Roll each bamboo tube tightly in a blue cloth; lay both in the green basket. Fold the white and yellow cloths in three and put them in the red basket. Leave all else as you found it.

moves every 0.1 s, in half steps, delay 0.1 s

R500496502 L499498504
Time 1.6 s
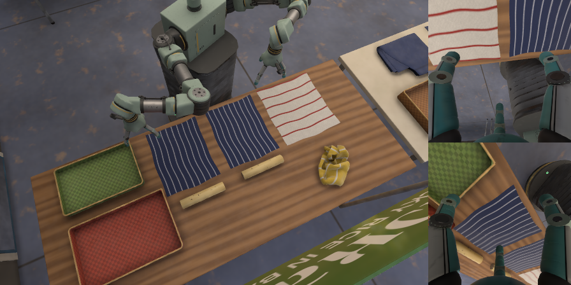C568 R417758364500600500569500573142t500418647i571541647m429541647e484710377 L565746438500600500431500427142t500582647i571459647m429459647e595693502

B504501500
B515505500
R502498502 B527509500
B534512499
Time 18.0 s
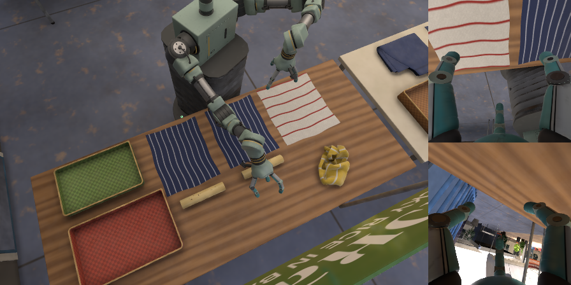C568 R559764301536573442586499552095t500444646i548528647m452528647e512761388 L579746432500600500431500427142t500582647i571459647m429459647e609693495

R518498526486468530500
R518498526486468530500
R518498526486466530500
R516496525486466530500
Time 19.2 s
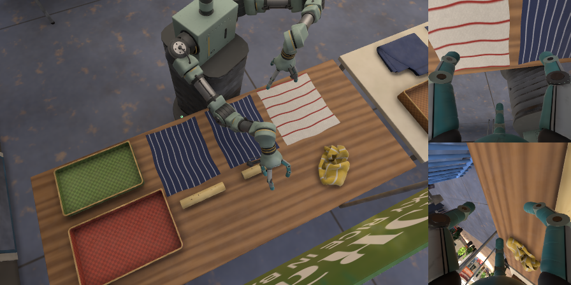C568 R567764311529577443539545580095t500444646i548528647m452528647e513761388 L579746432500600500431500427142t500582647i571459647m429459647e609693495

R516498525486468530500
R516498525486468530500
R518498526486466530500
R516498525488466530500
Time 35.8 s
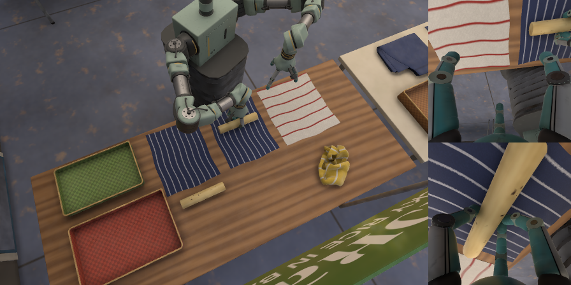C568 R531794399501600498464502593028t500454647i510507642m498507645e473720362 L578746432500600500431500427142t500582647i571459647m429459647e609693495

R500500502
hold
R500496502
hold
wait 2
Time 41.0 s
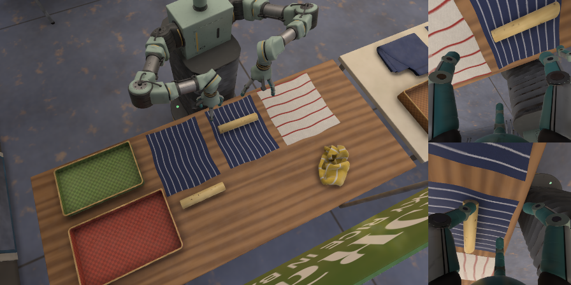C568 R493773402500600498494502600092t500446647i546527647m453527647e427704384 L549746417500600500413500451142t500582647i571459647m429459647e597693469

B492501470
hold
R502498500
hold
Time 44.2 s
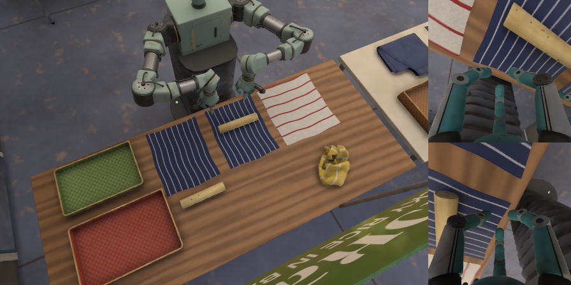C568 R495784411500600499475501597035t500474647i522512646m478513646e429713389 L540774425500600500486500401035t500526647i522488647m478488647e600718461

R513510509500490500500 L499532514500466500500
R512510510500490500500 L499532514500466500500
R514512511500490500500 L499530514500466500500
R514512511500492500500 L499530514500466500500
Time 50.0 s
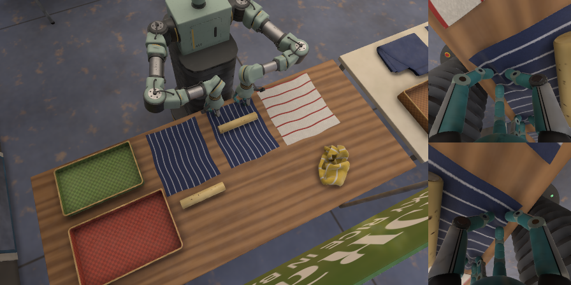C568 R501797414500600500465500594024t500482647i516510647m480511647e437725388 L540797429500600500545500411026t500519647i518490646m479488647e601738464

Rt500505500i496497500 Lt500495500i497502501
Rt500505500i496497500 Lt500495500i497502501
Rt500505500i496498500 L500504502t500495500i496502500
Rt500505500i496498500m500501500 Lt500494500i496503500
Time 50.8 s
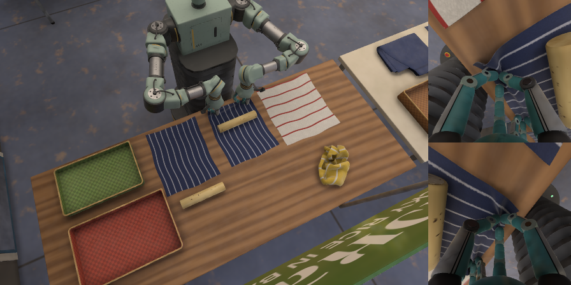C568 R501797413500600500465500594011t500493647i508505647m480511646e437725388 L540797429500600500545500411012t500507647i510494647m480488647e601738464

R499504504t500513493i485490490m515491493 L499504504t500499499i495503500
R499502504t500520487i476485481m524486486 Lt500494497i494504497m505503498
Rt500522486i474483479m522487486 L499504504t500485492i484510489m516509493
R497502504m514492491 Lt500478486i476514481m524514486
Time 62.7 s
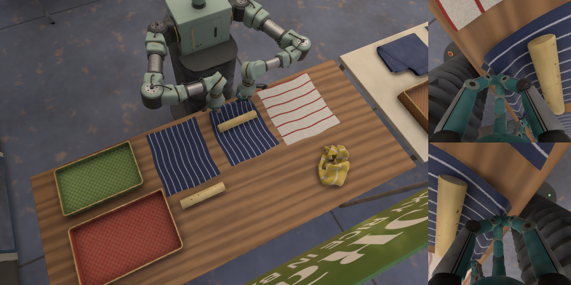C568 R502787411500600501465499594000t500496646i505509646m492501640e437717388 L541787427500600501545501411000t500501646i502492645m491496642e601731463

R508474481504500503500 L507474485
R508474479504500503500 L507474483504500503500
R510474480504500503500 L508476481504500503500
R510476480 L508478481506500503500
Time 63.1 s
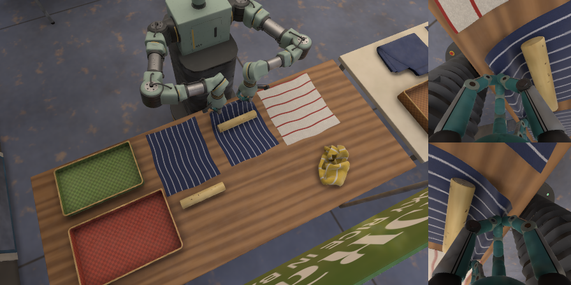C568 R504783407499600503465497594000t500496646i505509646m492501640e437715389 L542783424499600503545503411000t500501646i501492645m491496642e601728462

R510478480504500501500 L510478480
R510478478504500501500 L510478480504502501500
R511478476506498503500 L510480478504502501500
R511478474 L510480478506502503500
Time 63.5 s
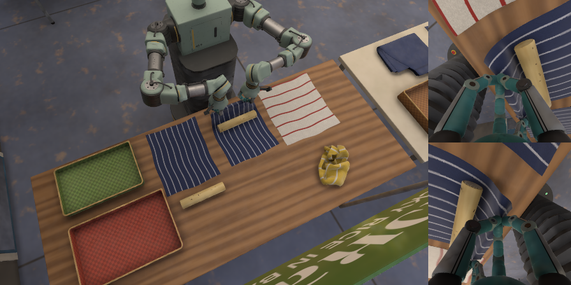C568 R505780404498600505465494594000t500496646i505509646m492501640e438713389 L544780421498600506545506411000t500501646i501492645m491496642e600725461

R511478474506498503500 L511482476
R511482474 L511484476506500503500
R511484474506500501500 L511488476
R513488474506500501500 L511492474506500501500
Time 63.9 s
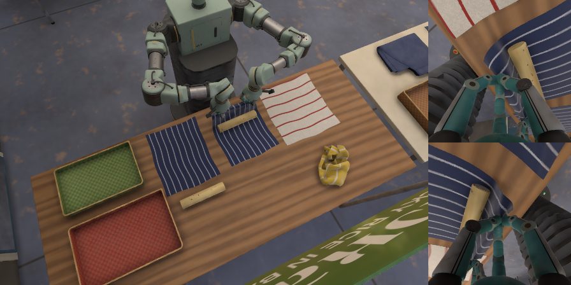C568 R507777399496600508464491593000t500496646i505509646m492501640e439712389 L546778417496600509544509411000t500501646i501492645m491496642e599723460

R513492472506498503500 L511494474506502503500
R513494472506498503500 L511494472506502503500
R512496470506498503500 L513496474506502503500
R512496470 L513496474
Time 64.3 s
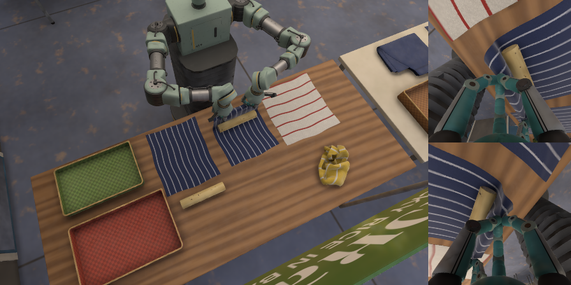C568 R509776395495599511464488592000t500496646i505509646m492501640e442712389 L548777412495599512543513411000t500501646i501492645m491496642e597722458

R512496470506500503500 L513498474506500503500
R513500472506498503500 L511500474506500503500
R513502472506498503500 L511502474506500503500
R513508472506498501500 L511506474506502503500
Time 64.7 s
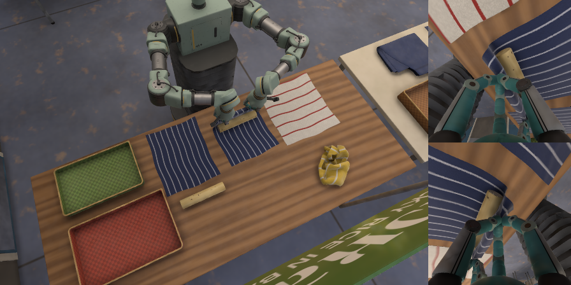C568 R511776390493599514464484592000t500496646i505509646m492501640e445713390 L550777408493599515543516411000t500501646i501492645m491496642e595721457

R511510472506498501500 L513510476506502503500
R511514474507500503500 L510514478507502503500
R509514475507498503500 L510516478507500503500
R510518478507498503500 L510518480507500503500
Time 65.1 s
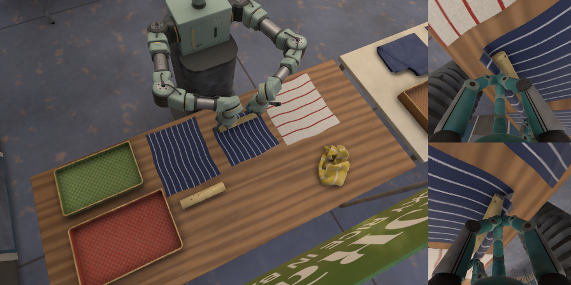C568 R513778386492598518463481591000t500496646i505509646m492501640e449715390 L551778404492598518542520411000t500501646i501492645m491496642e592721454

R510520480507498503500 L510520481507502503500
R508524481507498503500 L507522485507502503500
R507524485509498504500 L507522487509502504500
R505526487509498504500 L504524489509502504500
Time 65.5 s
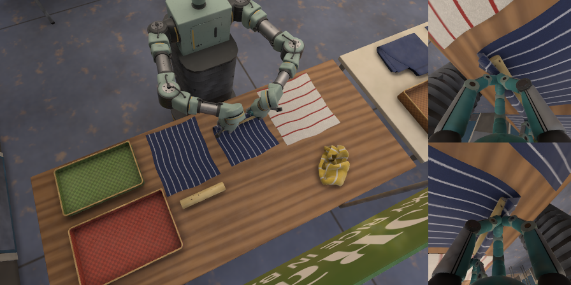C568 R515781382490597523462475589000t500496646i505509646m492501640e453718390 L553782401490597523541525412000t500501646i501492645m491496642e589722451

R504528491509498504500 L504524491509502504500
R503528493509498504500 L504524491509502506500
R503526494509498504500 L503522493
R503520496 L503518493506500503500
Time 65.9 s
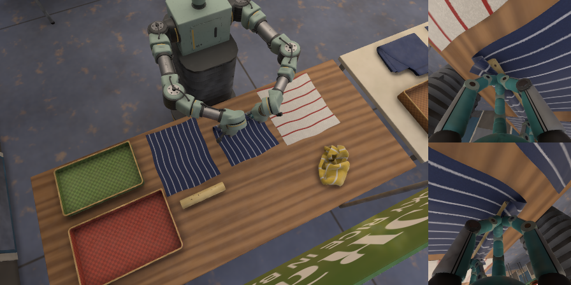C568 R516786380487595528462469587000t500496646i505509646m492501640e457722391 L554786399487595529539531413000t500501646i501492645m491496642e586724449

R500514498506498501500 L503512494504500503500
L502506498504500501500
R498504502502500500500 L500502500
hold
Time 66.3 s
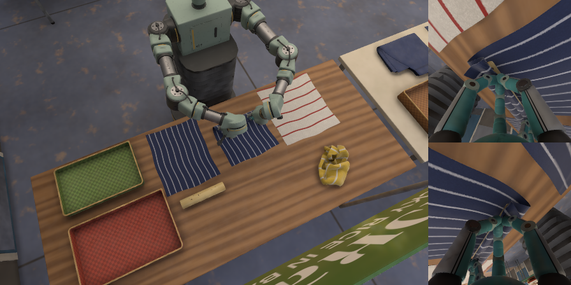C568 R516789380486594531462466586000t500496646i505509646m492501640e460725392 L554789398486594531539534414000t500501646i501492645m491496642e583726447

hold
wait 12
Li478517481m515508490
R500498500t500513491i483484485m509498496 L500498502t500487491i485513487m511505494
Rt500497497i499493495m499504502 L502498500t500504497i500504496m500499500
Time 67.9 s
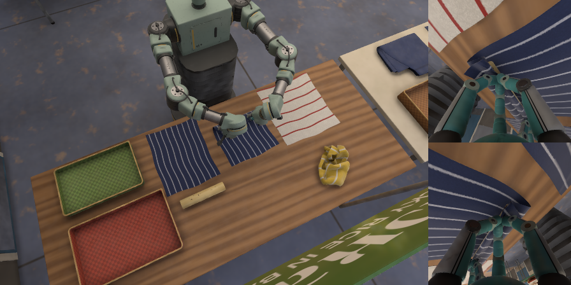C568 R516789380486594531462466586000t500496646i505509646m492501640e460726392 L554789397486594531539534414000t500501646i501491645m491496642e582726447

R502498498t500485500i511501500m491509506 L502500498t500518501i513497501m492494504
R500500498t500484501i514503501m489510507 L502500498t500517501i515495502m490493505
R500500498t500486502i514505502m490509505 L500500498t500514502i514497503m492494504
R500500498t500495501i507503501m496503502 L500500498
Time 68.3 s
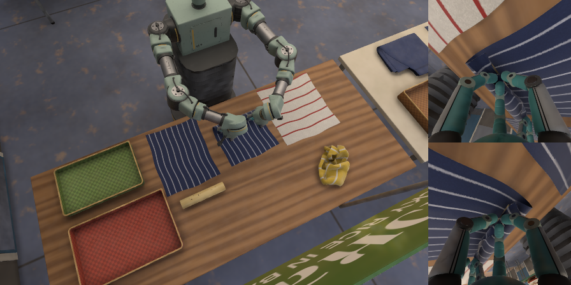C568 R516789379486594531462466586015t500484646i512508645m486507645e461726392 L555789397486594531539534414015t500515646i510490645m486492645e582726446

R500498498i502501500 L500500498t500502500
R500498498t500501500
Ri499500500 L500498500
R500498500
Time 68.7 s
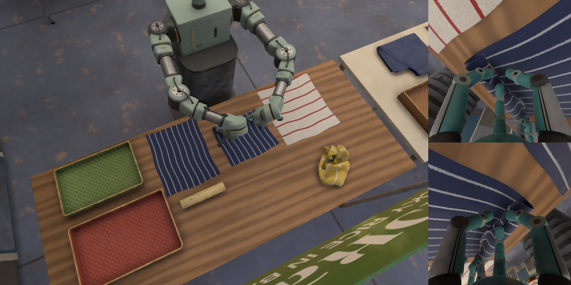C568 R517789378486594531462466586027t500478647i519511646m482511647e462726392 L555790396486594532539534414026t500521647i518489647m482490646e581726446

L500498502
hold
hold
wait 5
R500496500 L500494502
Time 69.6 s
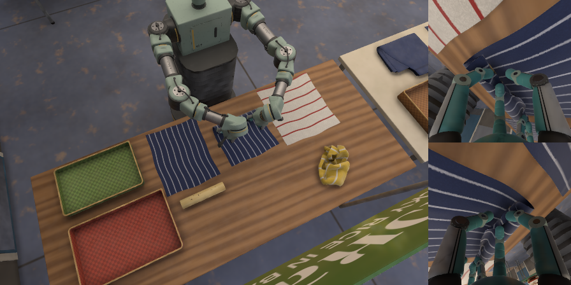C568 R517790378486594531462466586026t500479647i518511646m482511647e462726392 L555790396486594531539534414026t500521647i518489647m482490646e581726446

R501492496 L502492498
R504488491 L503488493
R507484487 L504484489
R507482487 L505482487
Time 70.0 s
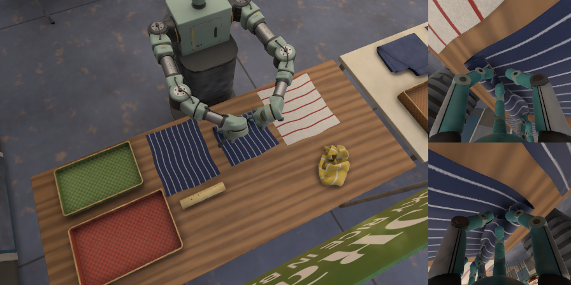C568 R517789377486594531462466586026t500479647i518511646m482511647e463726392 L556789395486594532539534414026t500521647i518489647m482490646e581726445

R506480489 L505480487
R504478491496500497500 L504478491494500499500
R501476492491500496500 L503476494490500498500
R501474496487500493500 L503472496487500495500
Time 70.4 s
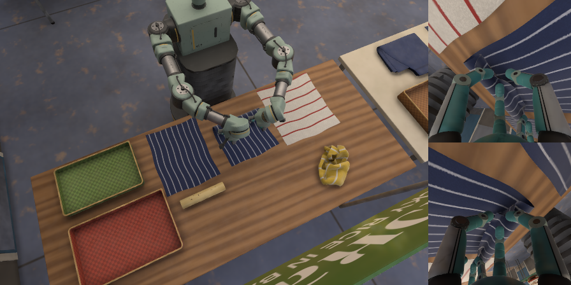C568 R518787375486594531462466586026t500479647i518511646m482511647e466725393 L556787393486594531539534414026t500521647i518489647m482490646e578724444

R500472498485500493500 L502472498487500493500
R500472498487500493500 L502470498485500493500
R500470498487498493500 L500470498485500493500
R500472498489498494500 L500472500487500495500
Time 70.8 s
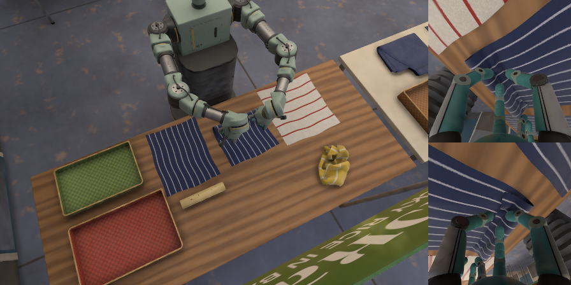C568 R519782373490597523461474588026t500479647i518511646m482511647e462722392 L557782392489597523540526412026t500521647i518489647m482490646e581721446

R500474500489500496500 L500474500489500496500
R500476502491500496500 L500478502491500496500
R499480504493500497500 L500480502493500497500
hold
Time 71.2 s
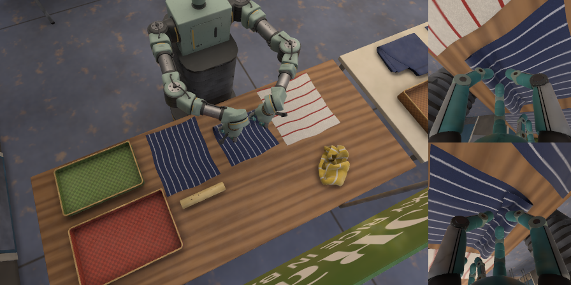C568 R519779373492598518460481590026t500479647i518511646m482511647e459719392 L557779391492598517540519410026t500521647i518489647m482490646e584719448

hold
hold
hold
R501496506494500499500 L506494509498498500500t500509500i507496500m493495500
R504494511491500496500 L513492515496494497500t500517500i515492500m486491500
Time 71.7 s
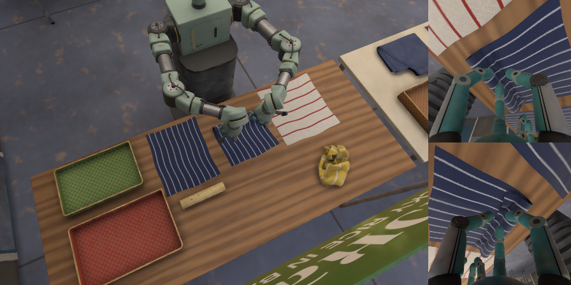C568 R519778373493598516459482590026t500479647i518511646m482511647e458718391 L557778391493598516540518410026t500521647i518489647m482490646e585718449

R507492516483500493500e484488497 L524486523494488497500t500523500i521489500m480488500
R510490520480500490500e480486496 L533484529493484495500t500525500i523487500m477487500
R512488523476500489500e480486496 L538480534493482495500t500521500i520489500m480489500
R514488525474500489500 L542480538491482494500
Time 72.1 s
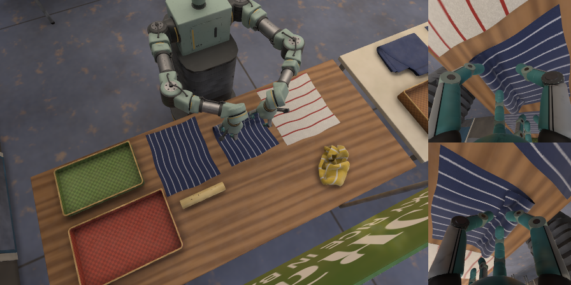C568 R520777374496599510459490591026t500479647i518511646m482511647e456716391 L560776393493599513545515412071t500545647i538478647m463478647e589717452

R515490527474500487500 L542480538491480494500
R515490527472500487500 L541480540491480494500
R513490527472500487500 L537482540493480495500
R511490529472500487500 L535482539493480495500
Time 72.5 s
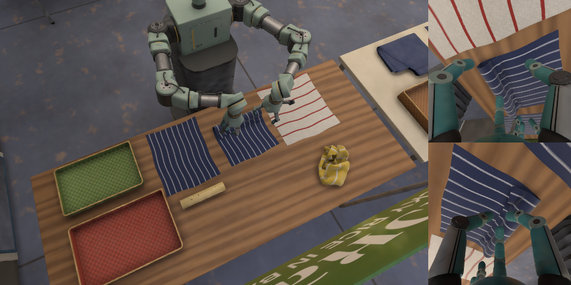C568 R523776377502600495459505591026t500479647i518511646m482511647e452715390 L567774399495600508554509416099t500558647i550472647m450471647e597716459

R511492529472500487500 L533486539493480495500
R509494528472500487500 L533488539491478494500e535510539
R509496528472500489500 L531492539491478494500
R509496528472500489500 L529494538493478495500
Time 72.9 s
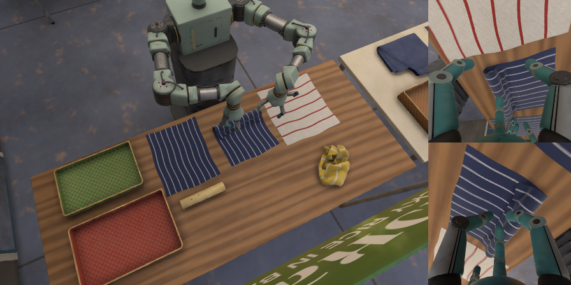C568 R525775381509598480460522589026t500479647i518511646m482511647e449713390 L573771404498600503563504423099t500558647i550471647m450471647e604716467

R509498528472500487500 L527494538495478495500
R507498528472500487500 L525496537498478498500
R505500527472500487500 L524496537500478500500
R505498529472500487500 L522498537500478500500
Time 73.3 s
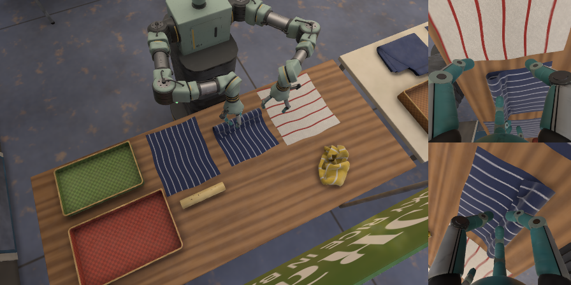C568 R527775385515592465462538584026t500479647i518511646m482511647e450712390 L578771410500600500572500431099t500558647i550471647m450471647e609717473

R505500529472500487500 L522498537500478500500
R505500529472500487500 L519498538500478500500
R505502529472500489500 L519496538500476500500
R502502531472500489500 L517496540500476500500
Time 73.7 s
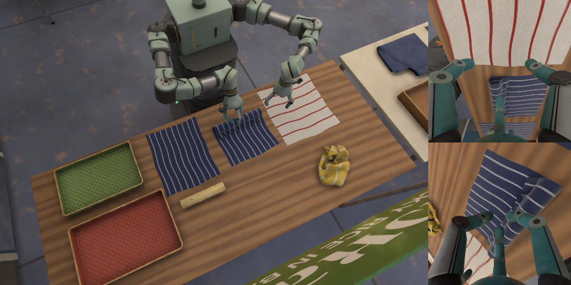C568 R528775389522585452465553577026t500479647i518511646m482511647e452711391 L581771415500600499580500440099t500558647i550471647m450471647e613718479

R502502531470500488500 L517496540500476500500
R502502531470500486500 L515498539500478500500
R500504531470500486500 L513498539500478500500
R500504531472500487500 L513498539500478500500
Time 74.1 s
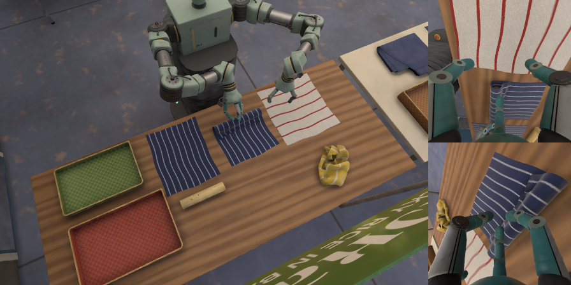C568 R529775393527575439469567568026t500479647i518511646m482511647e457710392 L584771421500600499587500451099t500558647i550471647m450471647e616719485

R498506530472500487500 L511498539500476500500
R498506530472500489500 L509498538502476500500
R499508528474500489500 L505498536502478500500
R499506526476500489500 L504496533500480500500
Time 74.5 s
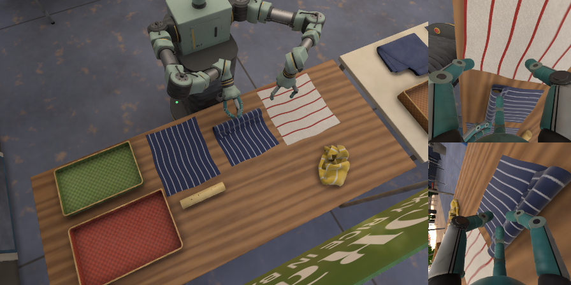C568 R529776397532562428475578557026t500479647i518511646m482511647e466709395 L587771427500600499593500462099t500558647i550471647m450471647e618720490

R498504522481500490500 L503496527500484500500
R497502518485498493500 L500496520500488500500
L499496514
R497500506
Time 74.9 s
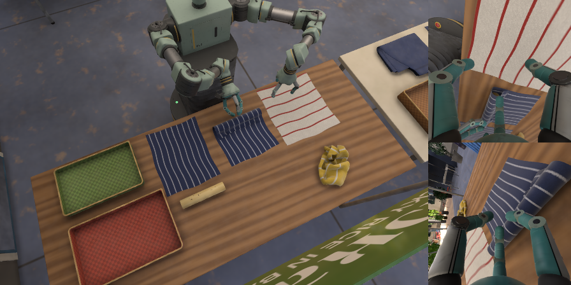C568 R530777400534553422478585548026t500479647i518511646m482511647e474709399 L588771432500600499596500471099t500558647i550471647m450471647e620721494

R497498504 L497498504
hold
hold
hold
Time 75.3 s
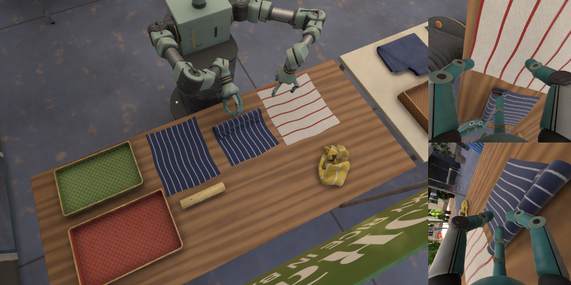C568 R530777401535550421479587545026t500479647i518511646m482511647e475710399 L588771433500600500596500472099t500558647i550471647m450471647e620721495

hold
hold
R496498501 L496496499
hold
hold
R496498501
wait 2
Rt500503500i500500501m500500501
Rt500514500i499501504m504497501
